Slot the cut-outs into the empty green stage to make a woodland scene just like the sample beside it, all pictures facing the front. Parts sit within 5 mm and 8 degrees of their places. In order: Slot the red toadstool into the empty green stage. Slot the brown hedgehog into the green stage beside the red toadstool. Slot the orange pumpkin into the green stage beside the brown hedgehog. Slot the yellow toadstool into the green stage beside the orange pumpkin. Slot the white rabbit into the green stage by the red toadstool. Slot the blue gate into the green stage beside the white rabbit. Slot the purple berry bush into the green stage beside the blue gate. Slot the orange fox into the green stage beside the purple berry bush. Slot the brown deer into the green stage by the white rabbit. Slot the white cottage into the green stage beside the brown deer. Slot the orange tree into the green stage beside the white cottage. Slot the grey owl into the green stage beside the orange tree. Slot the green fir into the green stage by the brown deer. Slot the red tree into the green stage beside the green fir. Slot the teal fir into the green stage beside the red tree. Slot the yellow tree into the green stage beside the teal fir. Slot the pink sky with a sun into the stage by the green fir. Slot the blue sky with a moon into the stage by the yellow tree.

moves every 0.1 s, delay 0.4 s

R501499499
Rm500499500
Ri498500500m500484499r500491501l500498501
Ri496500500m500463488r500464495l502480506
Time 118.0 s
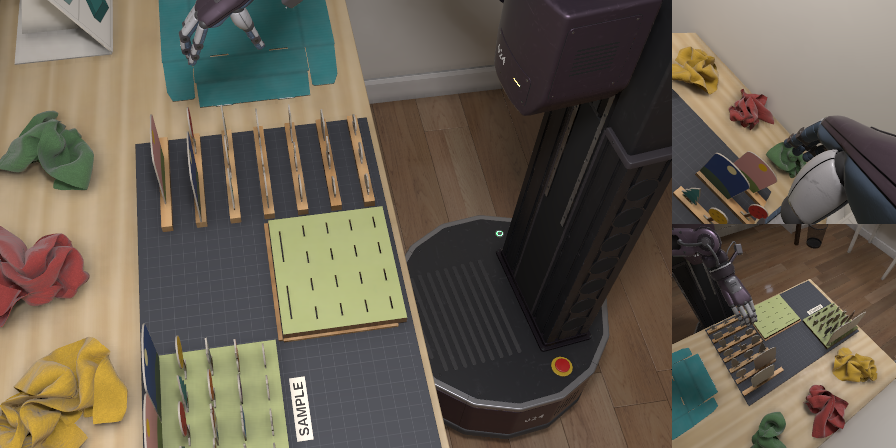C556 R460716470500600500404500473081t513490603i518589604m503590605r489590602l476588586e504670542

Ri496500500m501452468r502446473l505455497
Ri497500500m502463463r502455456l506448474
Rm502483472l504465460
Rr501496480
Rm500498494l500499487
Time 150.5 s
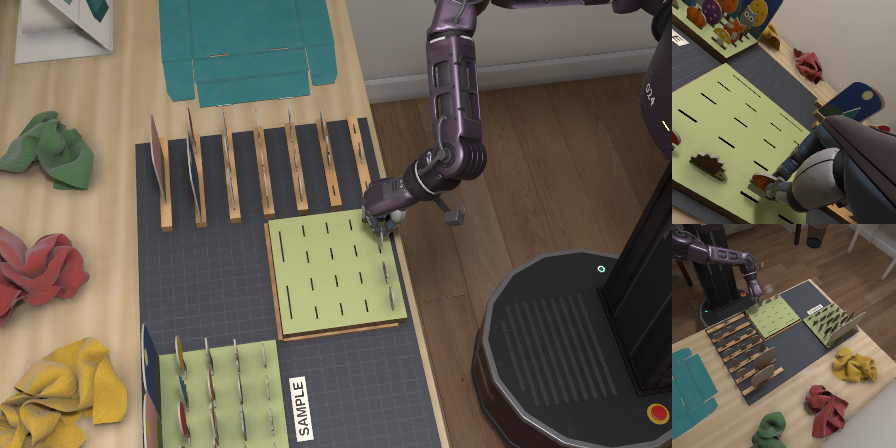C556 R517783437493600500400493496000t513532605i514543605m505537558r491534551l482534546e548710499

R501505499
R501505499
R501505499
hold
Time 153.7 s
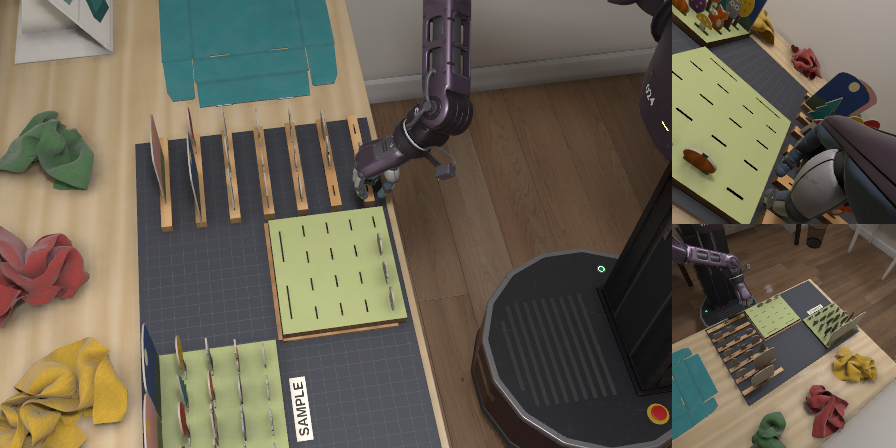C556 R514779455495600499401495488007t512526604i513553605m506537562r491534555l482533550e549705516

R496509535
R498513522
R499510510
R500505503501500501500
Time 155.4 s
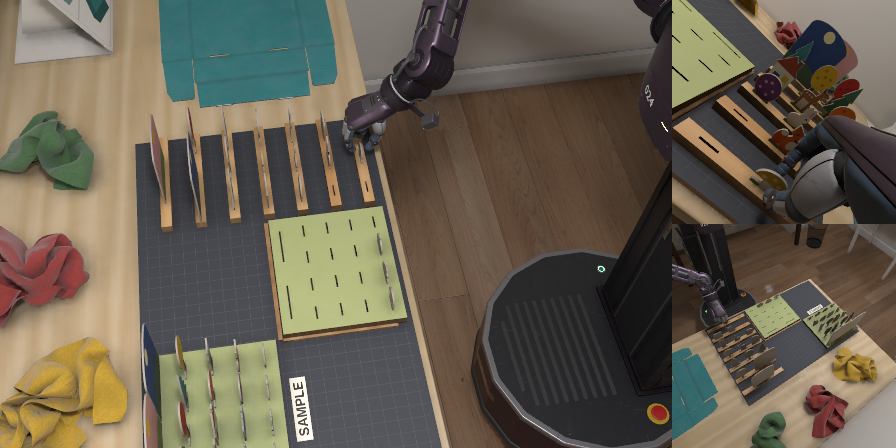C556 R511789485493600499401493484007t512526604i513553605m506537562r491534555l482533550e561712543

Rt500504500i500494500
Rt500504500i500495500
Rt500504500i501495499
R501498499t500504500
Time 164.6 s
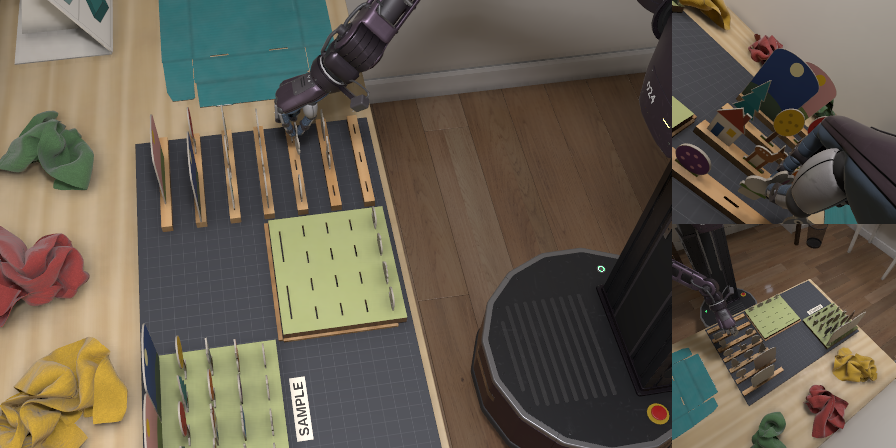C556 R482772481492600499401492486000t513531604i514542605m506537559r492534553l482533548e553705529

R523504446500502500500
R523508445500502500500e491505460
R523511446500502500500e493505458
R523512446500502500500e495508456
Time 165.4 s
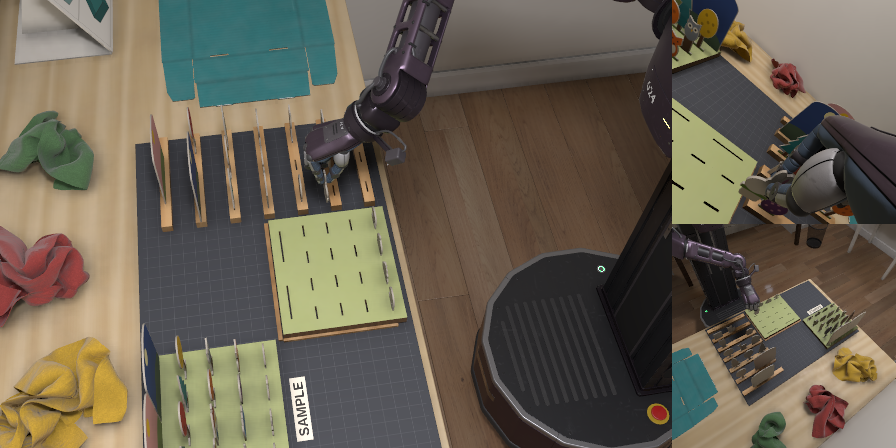C556 R496766448492600500401492492000t513531604i514543605m506537557r492534552l482533546e548700509

R521513452
R518517459e509526463
R511519474e507531478
R506519487e505528490
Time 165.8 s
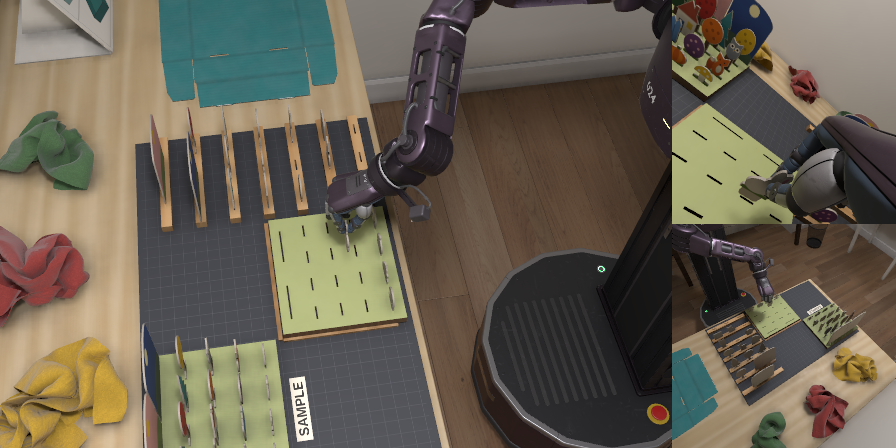C556 R504771427493600500400493494000t513531604i514543605m506537557r492534552l482533546e548705491

R502511497e502516497
hold
R501501500
hold
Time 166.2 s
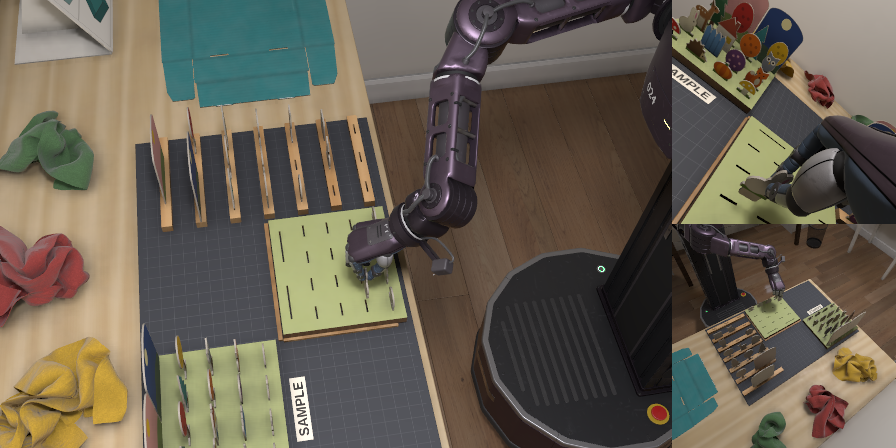C556 R511777412493600501400493496000t513531604i514543605m506537557r492534552l482533546e552714476

hold
hold
R501501501497500501500
R501504502495501502500e499510510
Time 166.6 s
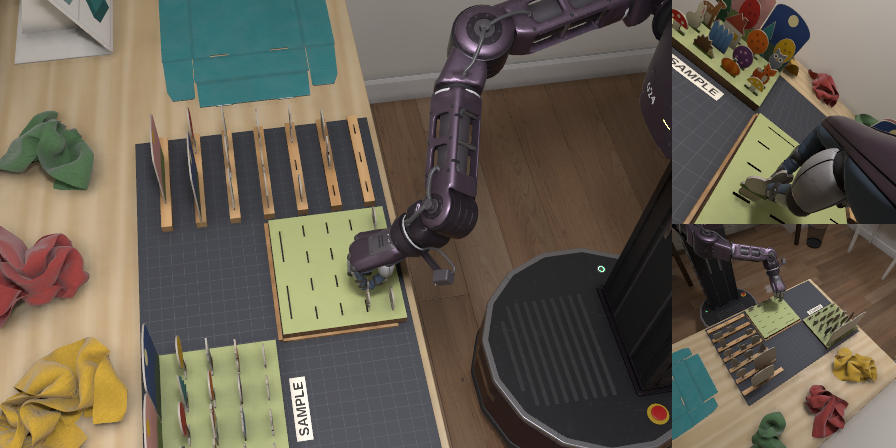C556 R511780411493600500400493496000t513531604i514543605m506537557r492534552l482533546e552718476

R501505502e500513509
R501505501e501511504
R501505499e501508500
R501505499e502509502
R501504499e502510501
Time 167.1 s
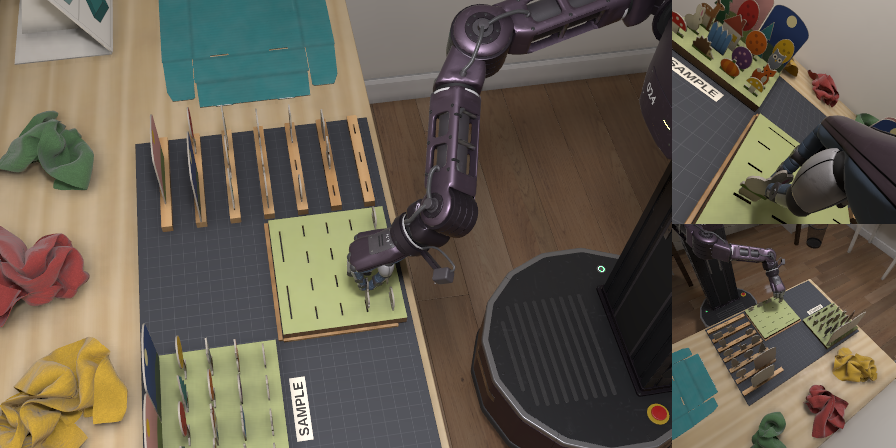C556 R511781411491600497400491496000t513531604i514543605m506537557r492534552l482533546e552719477

R501504500e502509502
R501503500e501506501
hold
hold
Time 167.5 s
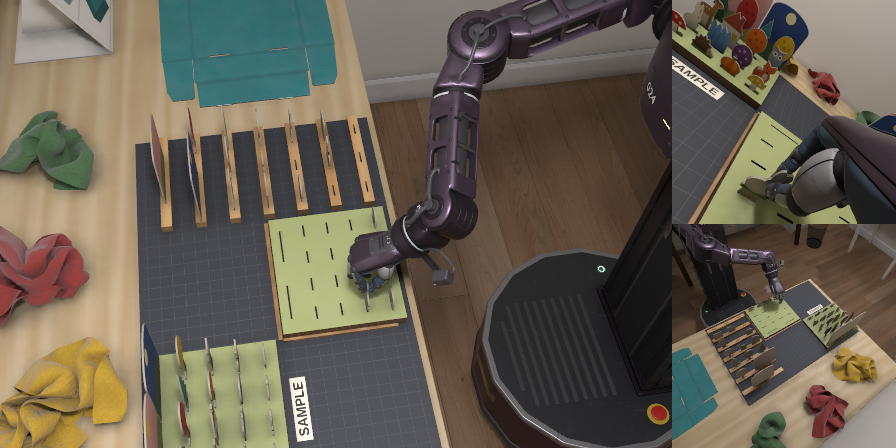C556 R511783411491600496400491497000t513531604i514543605m506537557r492534552l482533546e552723478

hold
R502504500
R502508500t501503499i500497499e503510500
R501508499t500501500i500499500e504513500
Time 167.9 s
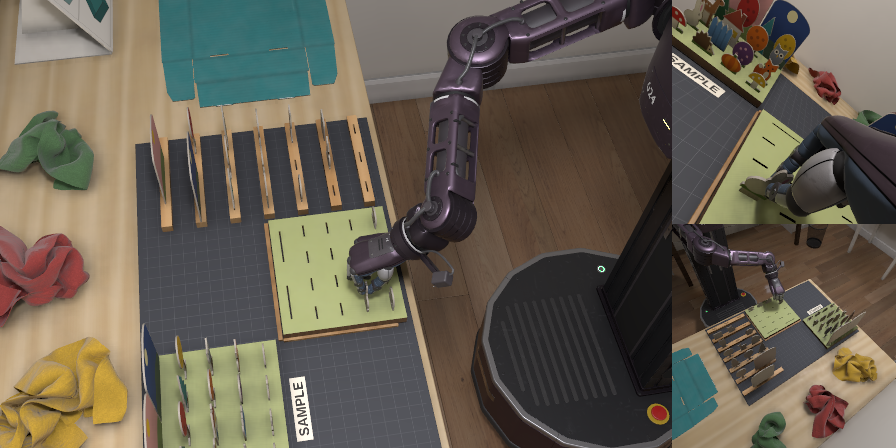C556 R511784411491600496400491497000t513531604i514543605m506537557r492534552l482533546e553726479

Rt500499500i500501500e503509501
R501500500t500497500i500503500
R501499500t500495500i499505500
Rt500492500i499511500m500500502r500500502l500500501
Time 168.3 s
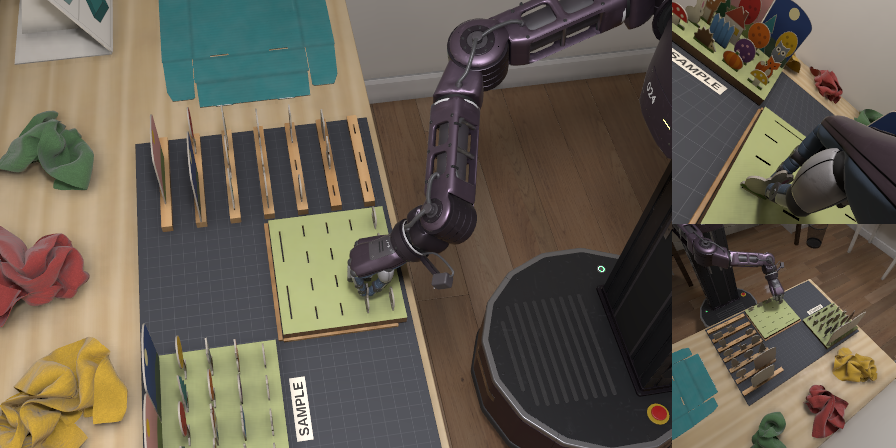C556 R511786411491600496400491497000t513531604i514543605m506537557r492534552l482533546e553727479

Rt500496500i499509500m500500504
Rt500499500i499505500m500501503r500499502
Rt500502500m500500502r500500502l500500501
Rm500500501l500500501
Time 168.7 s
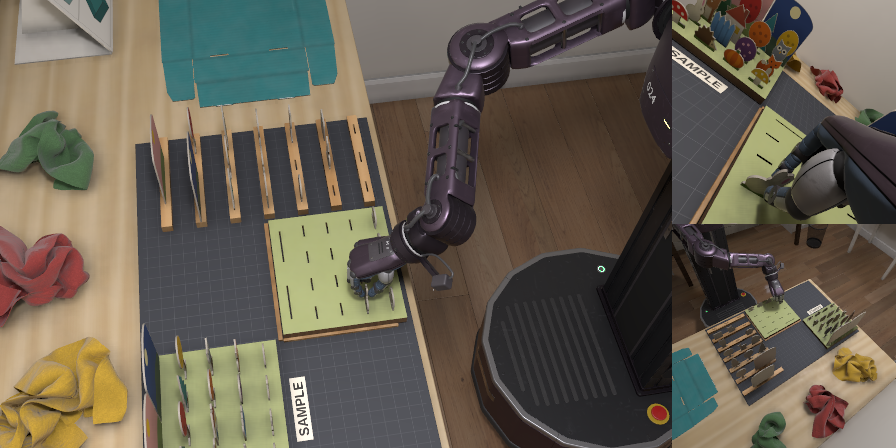C556 R511787411491600496400491497002t513527604i514546605m506537557r492534552l482533546e554729479

R501497500l500500501
R501489500m499500501r500500501l501500502
R501479500
R500473502500499500500e493479505
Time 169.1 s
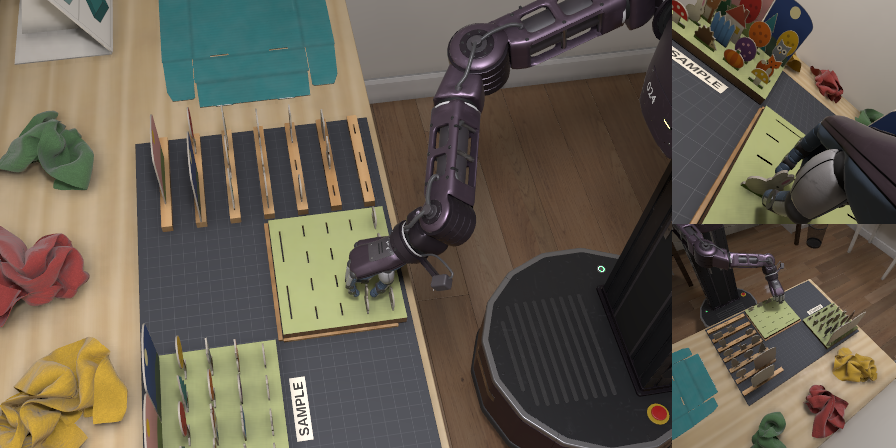C556 R511787411491600496400491497007t513525604i513553605m506537561r492534554l482533548e554729479

R500473507501498500500e492473511
R497479520501498500500e490473521
R495487533501498499500e490480532
R492494546501498499500
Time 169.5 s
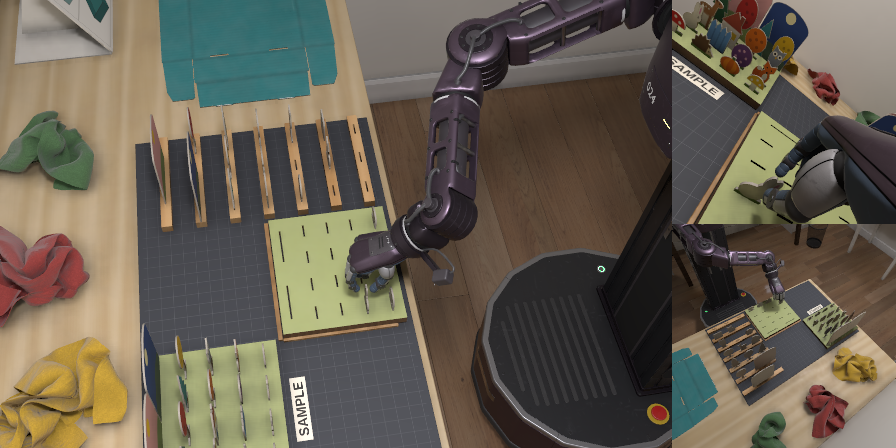C556 R511782411491599496400491496007t513526604i513553605m505537562r492534555l482533549e553727479

R491497553501498499500
R490499557501498500500
R490499556501498500500e502494553
R490500556501498500500e505493551
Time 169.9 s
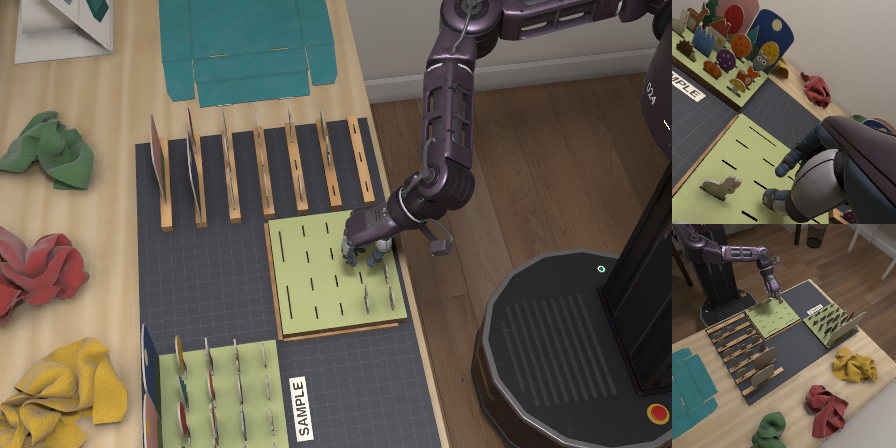C556 R509775420491600497401491494007t513526604i513553605m505537562r492534555l482533550e549718487

R490499556501498500500e508493549
R490500557501498499500e512499550
R490499556501498499500
R490500556501498500500
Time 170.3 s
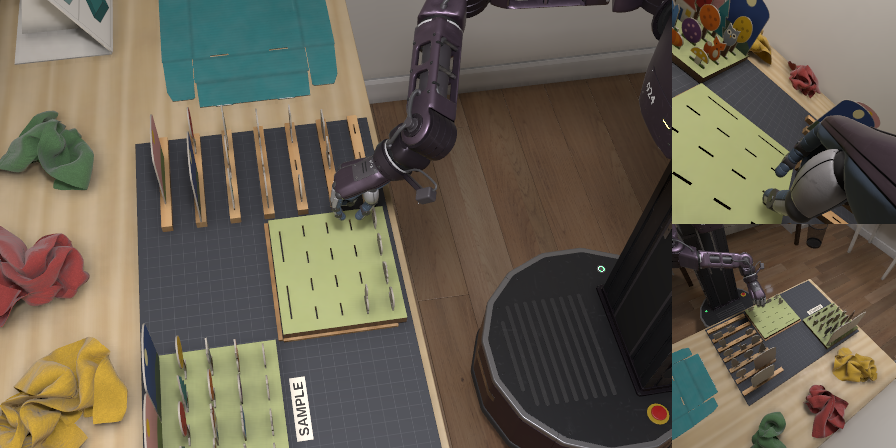C556 R505774442492600497401491491007t513526604i513553605m505537562r492534555l482533550e548716507

R490499556501498500500
R490500556501498500500
R490499556501498500500e519493534
R491501553
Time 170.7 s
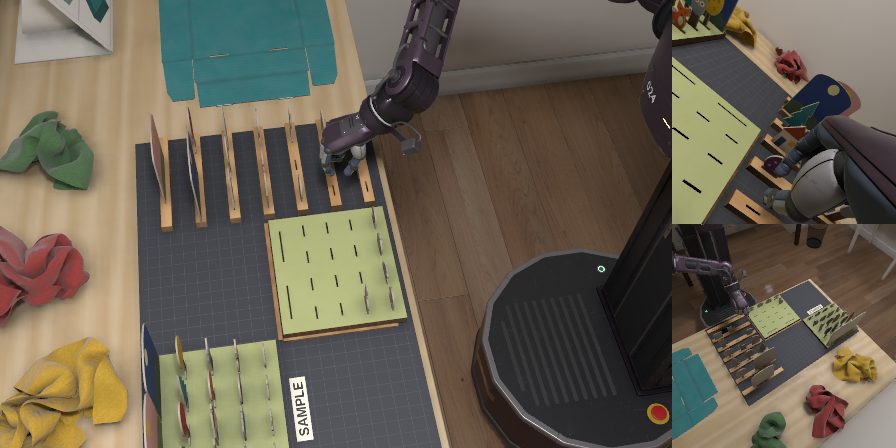C556 R500775464493600498401492488007t513526604i513553605m505537562r492534555l482533550e552715526

R492503547
R494510535
R497513521
R499510508
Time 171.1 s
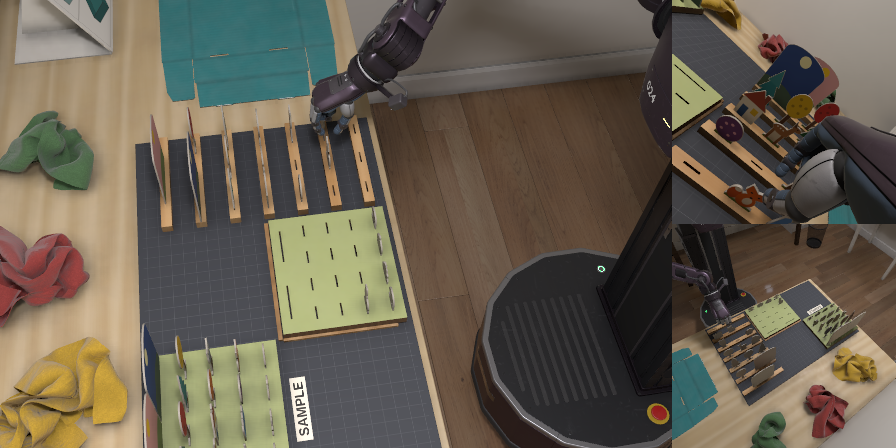C556 R496775486492600499401492485007t513526604i513553605m505537562r492534555l482533550e560714541

R500505502
hold
hold
hold
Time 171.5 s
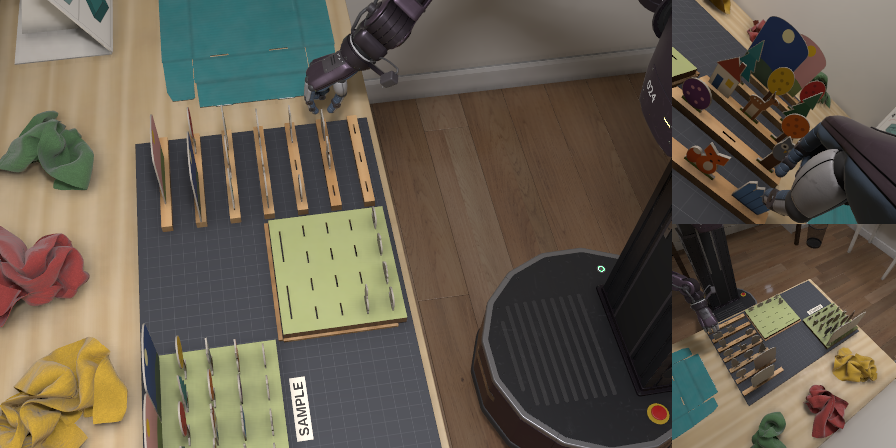C556 R494778498493600499401492485007t513526604i513553605m505537562r492534555l482533550e565714548

R501508499
R501517499
R501521499
R501518499
R501511499
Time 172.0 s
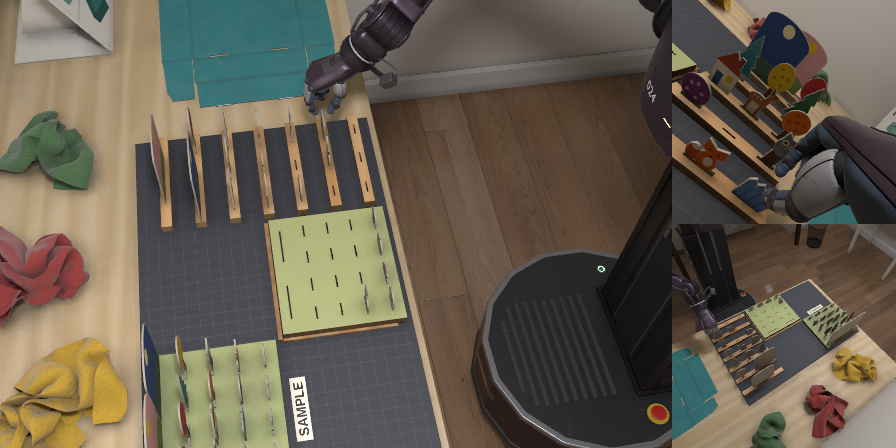C556 R494779498492600499401492485007t513526604i513553605m505537562r492534555l482533550e565715548

hold
hold
Rt500504500i501495500
hold
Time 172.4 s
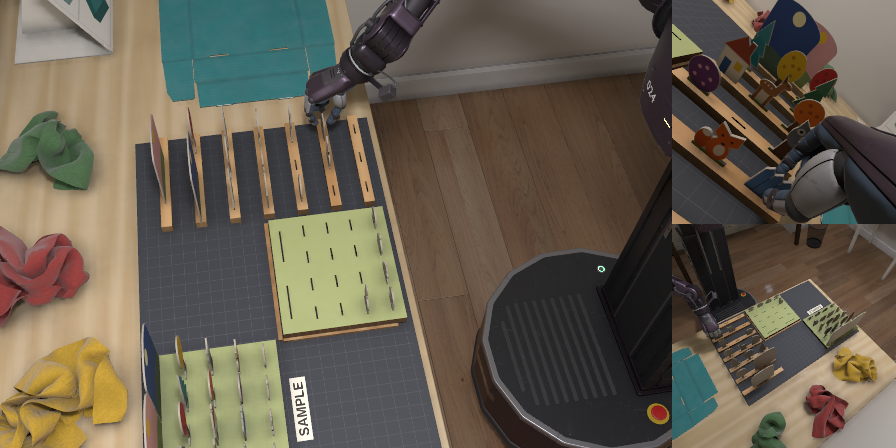C556 R494787498493600499401492485007t513526604i513553605m505537562r492534555l482533550e564718547

Rt500504500i501494500
Rt500504500i500494500
Rt500504500i500495500
Rt500504500i501495499
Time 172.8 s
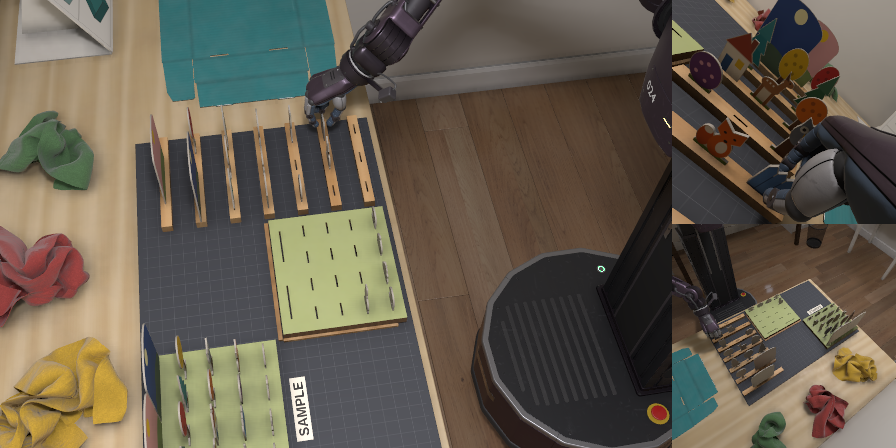C556 R494787498492600499401492485004t513527604i513551606m505537562r492534555l482533550e564719547

R501498499t500504500
R501489499t500503499i501494498
R501477499t501504498i501494498m501500498r500500498l500500499
R501464499t501505498i501493498m501500497l500500498
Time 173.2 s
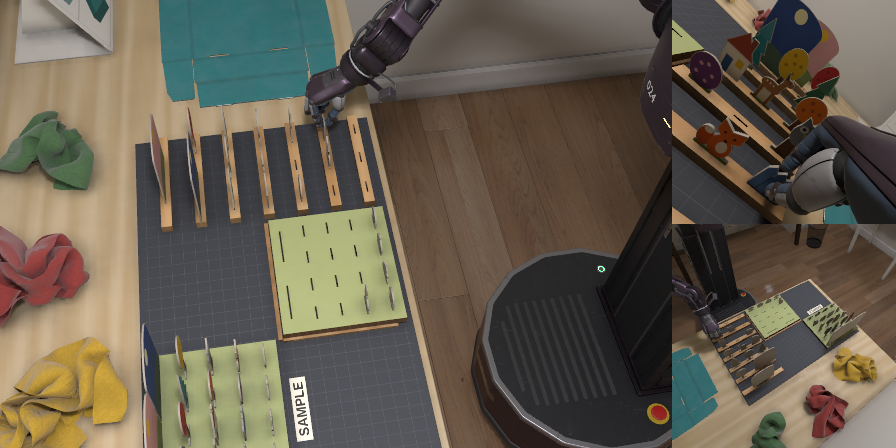C556 R494787498492600499401492485000t513532605i514545606m505537562r492534555l482533550e564719547

R502457497500501500500i501494498r500500497
R503457490500502500500m500500498l500500498
R504462482
R506472470500502500500
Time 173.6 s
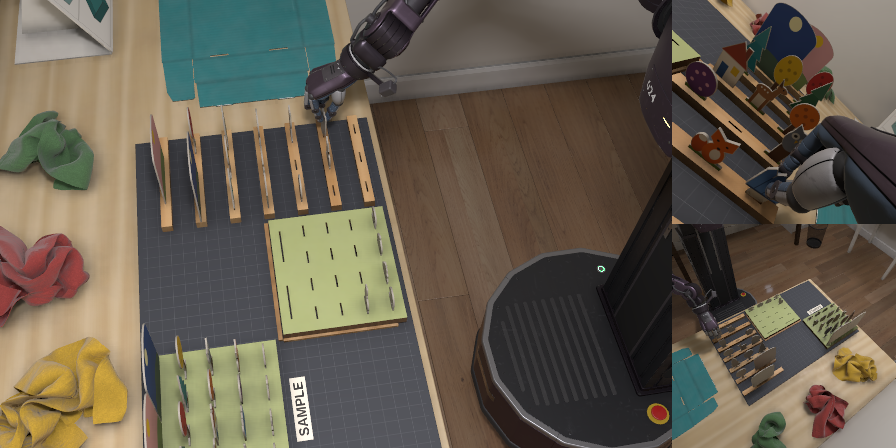C556 R494782498492600499401492485000t513532605i514544605m505537561r492534555l482533549e565717548

R508481461i500495499m500500499r500501499e485491481
R510491451500502500500e480495472
R511497446501502500500e478498466
R512504442500503500500e477502460
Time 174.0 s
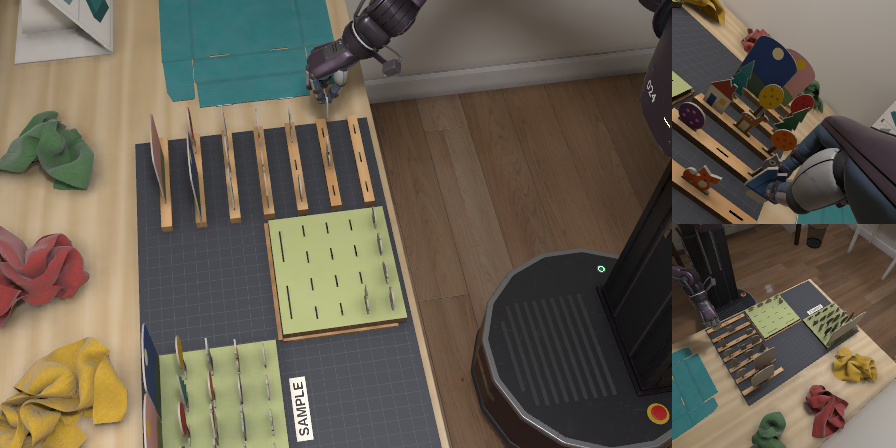C556 R495767494492600499401492487000t513532604i514543605m505537559r492534552l482533547e565711549

R512508442
R512511442500502500500
R512511442500502500500
R513512442500502500500e486502448
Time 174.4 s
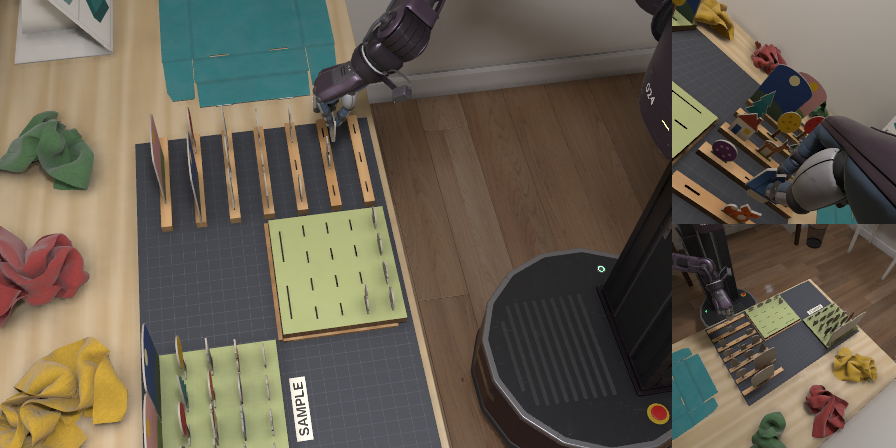C556 R498764475492600500401492490000t513532605i514542605m505537558r492535552l482533547e558709539

R513512442500502500500e489492444
R512511442500502500500e493489442
R512511443500502500500
R511513449
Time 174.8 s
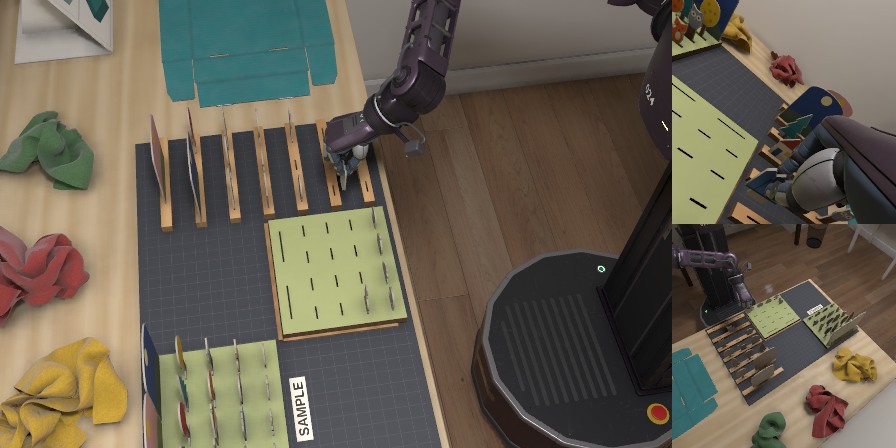C556 R503768453493600500401493493000t513531605i514542605m505537558r492535552l482533547e551712521

R510517457
R507519472
R504519485e503512482
R502512495
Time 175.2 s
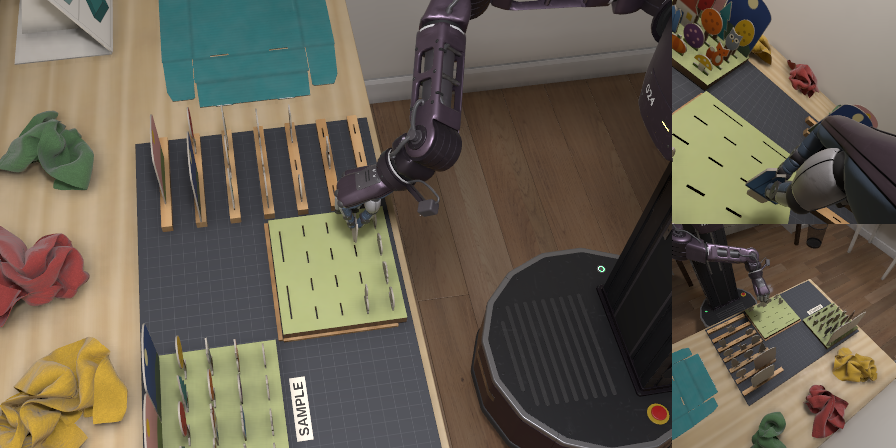C556 R507773431493600500400493496000t513531605i514542605m505537558r492535552l482533547e548710499

R501505499
hold
hold
hold
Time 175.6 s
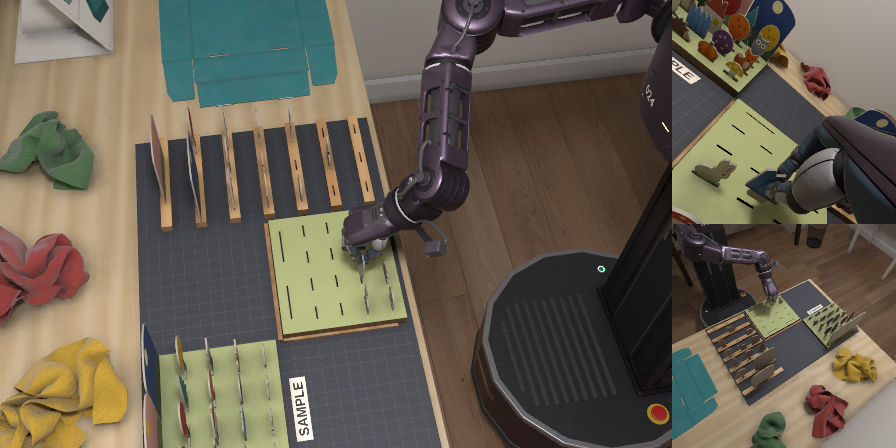C556 R509780421493600500400493496000t513531605i514542605m505537558r492535552l482533547e549716487

R501501501499499498500
R501503502498498497500
R501505502
R501505501
R501505499
R501505499500500500500
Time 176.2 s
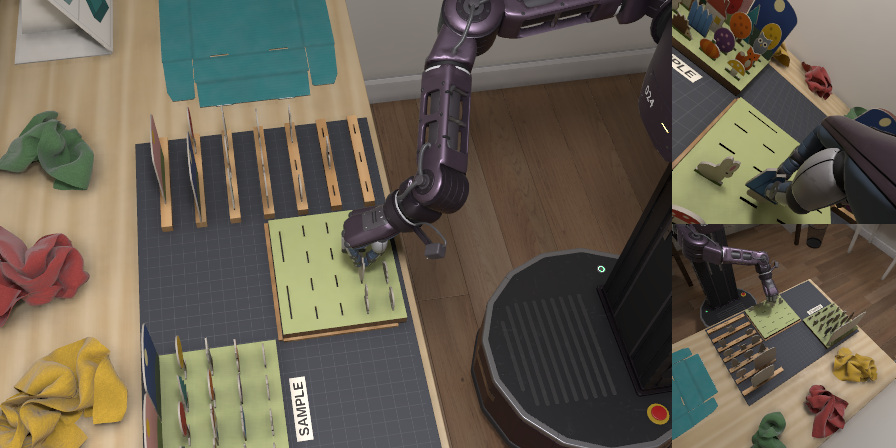C556 R509781421494600500400494495000t513531605i514542605m505537558r492535552l482533547e549717486

R501505500
R501504500
R501503500
hold
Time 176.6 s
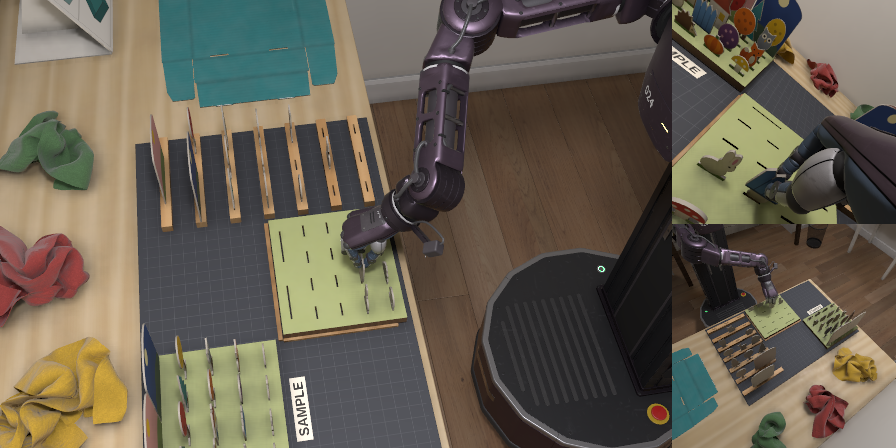C556 R509783422496600498400496494000t513531605i514542605m505537558r492535552l482533547e549718487

hold
hold
R501503499
R501507499t501505498i501498499
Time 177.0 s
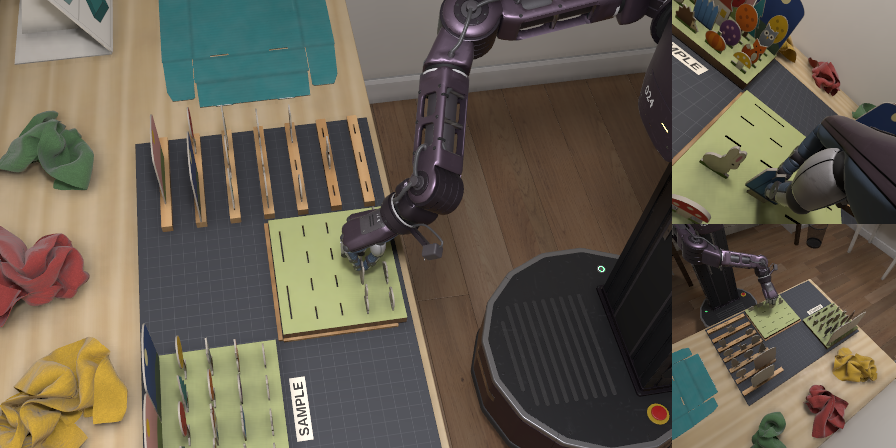C556 R509785422496600498400496494000t513531605i514542605m505537558r492535552l482533547e549719487

R501507500t500502500i500499500
Rt500499500i500501500
Rt500497500i499504501
Rt500495500i499506501
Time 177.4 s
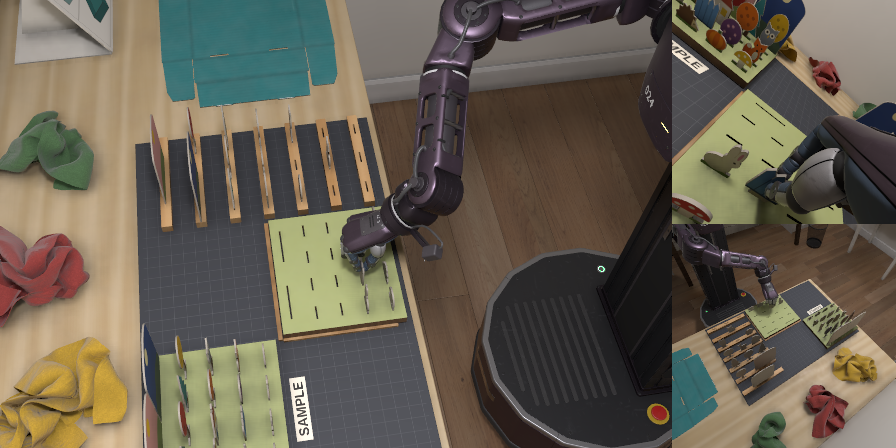C556 R509786422496600498400496494000t513531605i514542605m505537558r492535552l482533547e549720487

Rt500492499i498515500m500500502r500500502l500500501
Rt500495500i499511500m500500503
R501499499t500499500i499507499m500500504l500499502
Rt500502500i500501499m500500502r500500502l500500501
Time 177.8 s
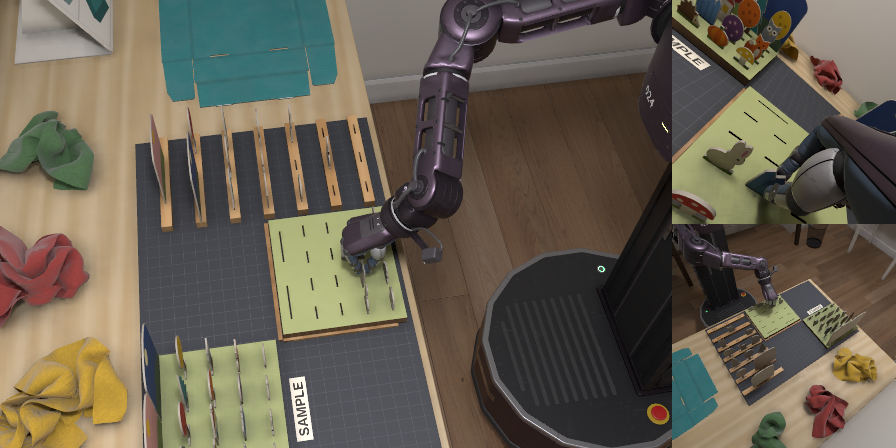C556 R509787422496600498400496494000t513529605i514543605m505537558r492535552l482533547e550721487

Rm500500501l500500501
Rm500500501l500500501
Rr500499501
R501497500l500500501
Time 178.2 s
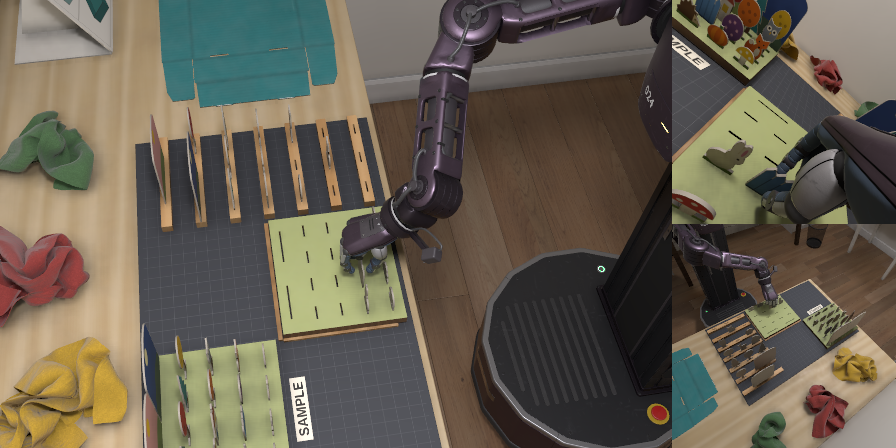C556 R509787422496600498400496494009t513524605i513554605m506537561r492534553l482533548e550721487

R501488500
R501478500
R499473504500499500500e497481508
R496475510501497501500
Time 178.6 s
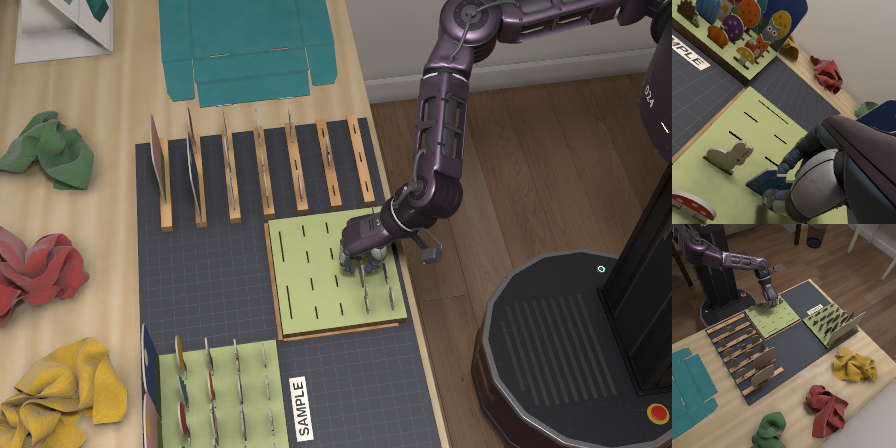C556 R509787422496600498400496494007t513525605i513553605m506537562r492534555l482533549e550721487

R487481523501496501500
R480490535501497501500
R474495546501497501500
R472498551501497502500e500495540
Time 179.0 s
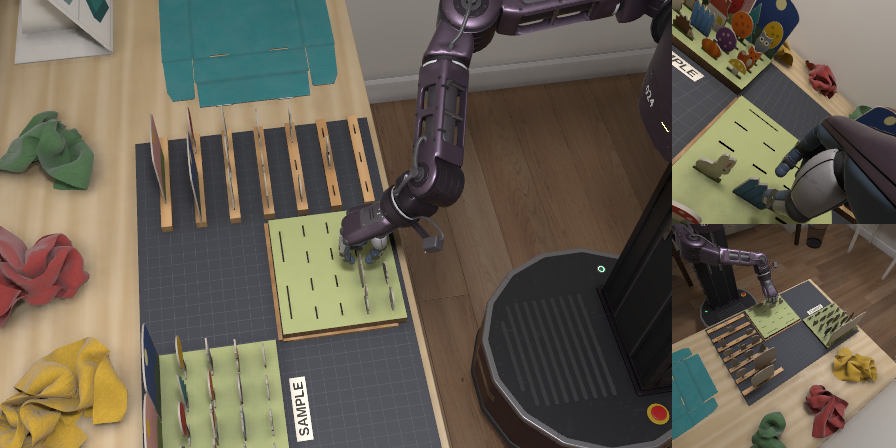C556 R509779423496600498400496493007t513525605i513553605m506537562r492533555l482533550e549717489

R471498553500496502500e502495541
R471499552500497501500e504495537
R472500550500498501500
R475503545
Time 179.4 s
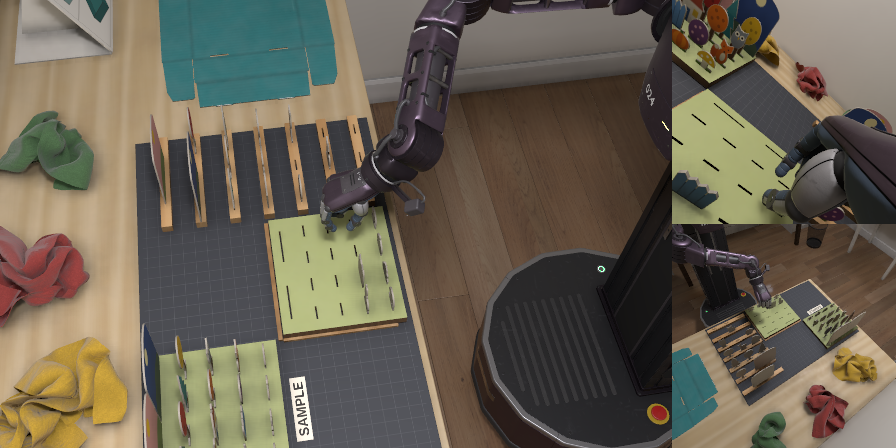C556 R500775437494600499401494488007t513525605i513553605m506537562r492533555l482533550e548713500

R482510533
R489513521
R495510509
R499504503
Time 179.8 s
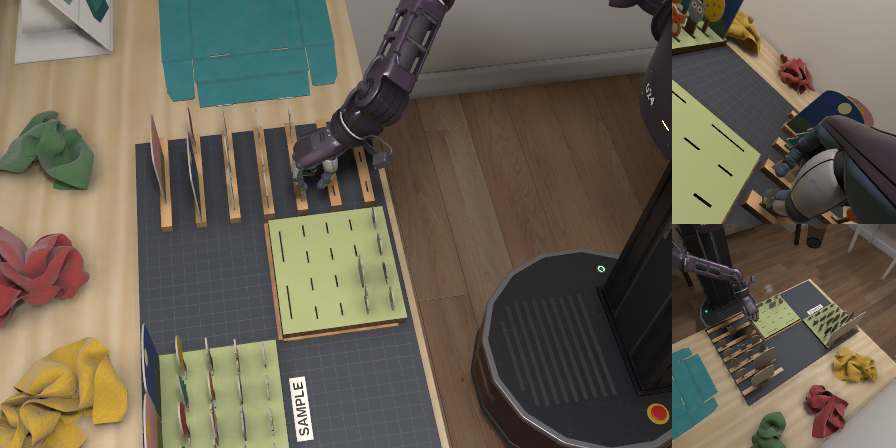C556 R489775457493600499401493485007t513525605i513553605m506537562r492533555l482533550e549711514

hold
hold
hold
R501509499
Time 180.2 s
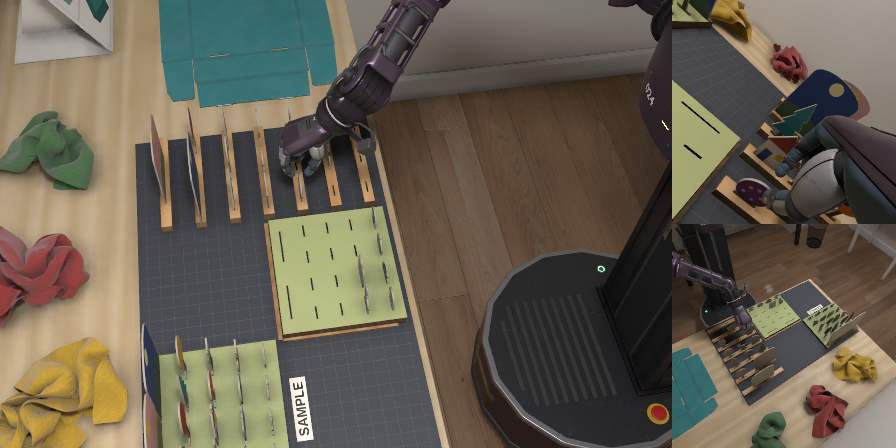C556 R484780464493600499401493485007t513525605i513553605m506537562r492533555l482533550e550714519

R501517499
R501521499
R501518499
R501511499
hold
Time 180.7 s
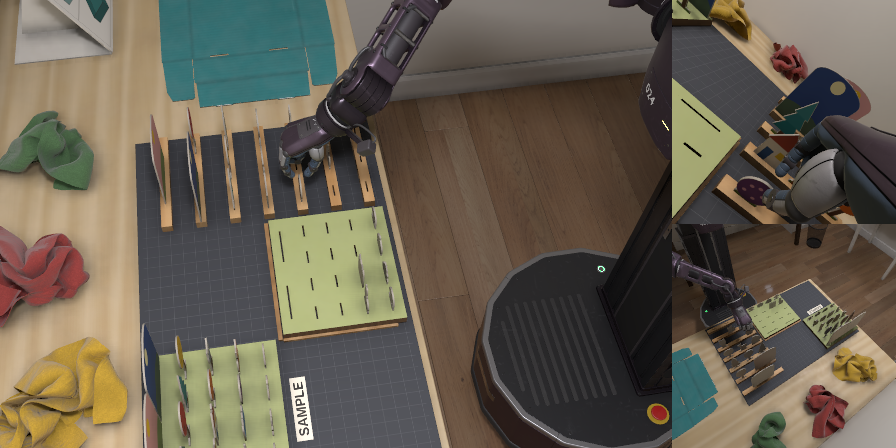C556 R484782465493600499401492485007t513525605i513553605m506537562r492533555l482533550e550715519

hold
Rt500505500i500496500
hold
Rt500505500
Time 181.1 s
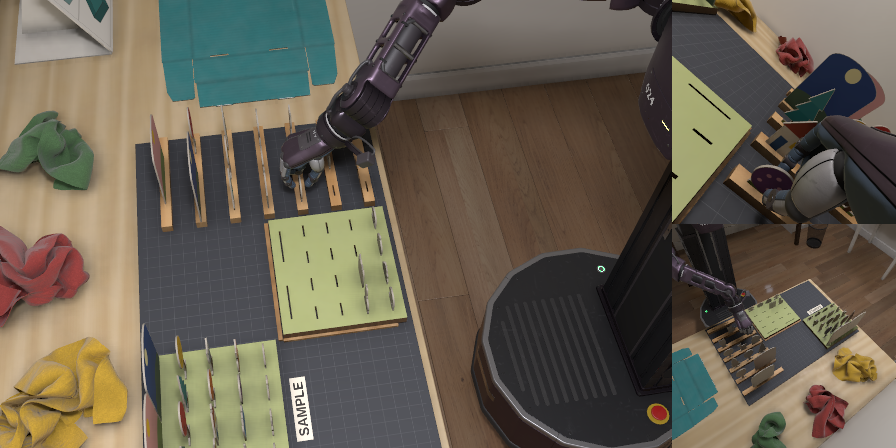C556 R484788464493600499401492485007t513525605i513553605m506537562r492533555l482533550e550719517

Rt500505500i500496500
Rt500505500i500496500
Rt500505500
R501498500t500505500i501495500
R501490500t500502499i500498499e498491500
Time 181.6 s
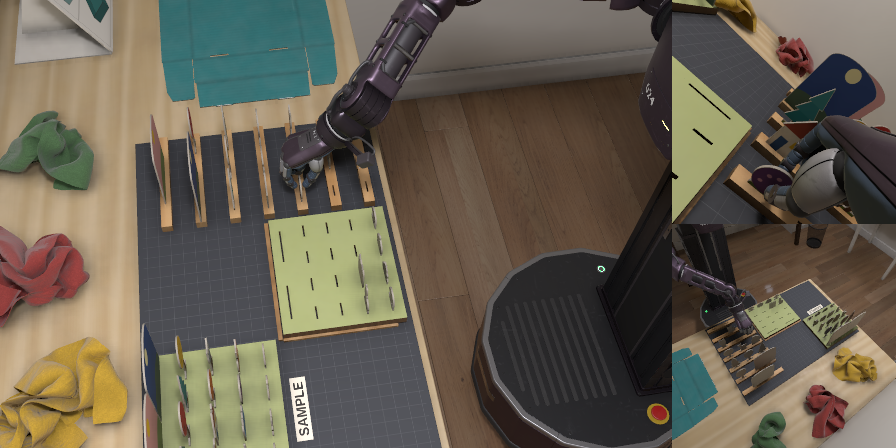C556 R484788464493600499401492485001t513530605i513549605m506537562r492533555l482533550e550719517

R501481499t500504498i501495498m500500498r500501498l501500499
R503476496500501500500m500500497r500500498l501500498
R507477492500503500500t501508498i501494498r500500497
R514482483501504500500i501494499m500500497l500500498
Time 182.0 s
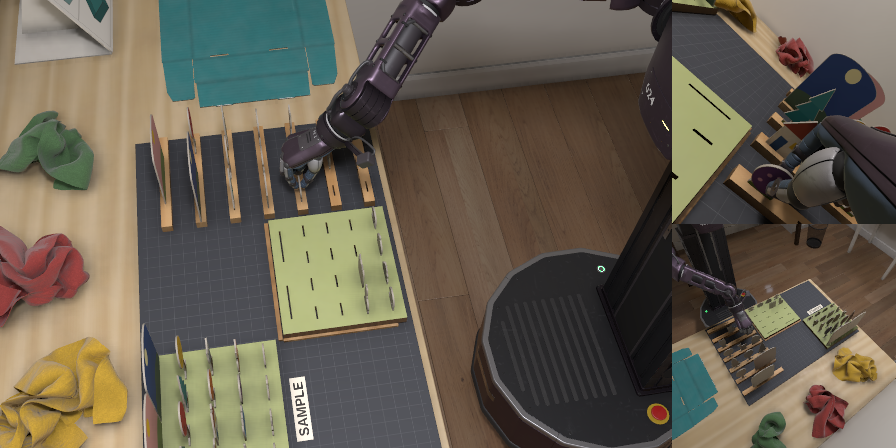C556 R484788464492600499401492485000t513534605i513547606m506537562r492533555l482533550e550719517

R521486473501504500500
R528492463500504500500
R532495459500504500500t501506498i501493498r499501499l500501499e496495477
R534497457500504500500
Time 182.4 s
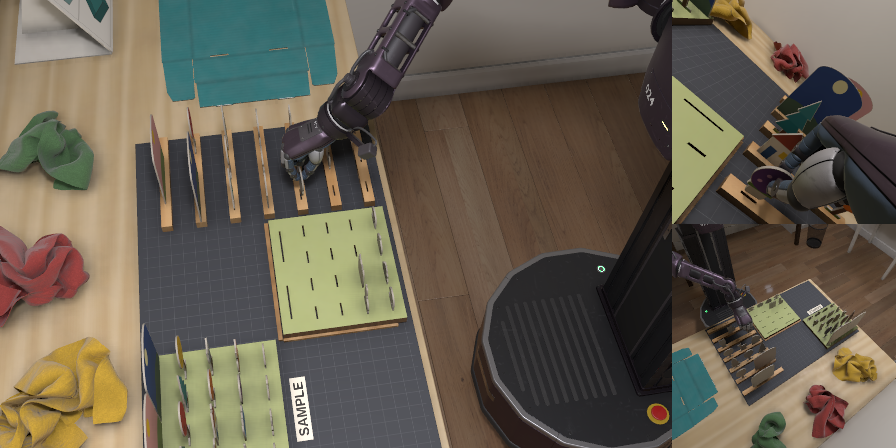C556 R485780463493600499401492486000t513534604i514546605m506537560r492534553l483533548e550714518

R533497458500504500500
R528501464
R523506471
R515512482
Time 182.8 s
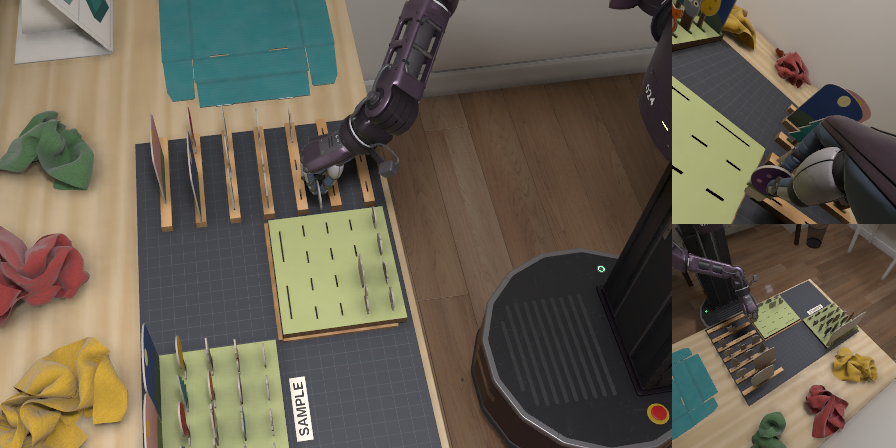C556 R495777451492600500401492492000t513535605i514546606m506537558r492534552l482533547e549713512

R508514491
R502510497
R501505499
hold
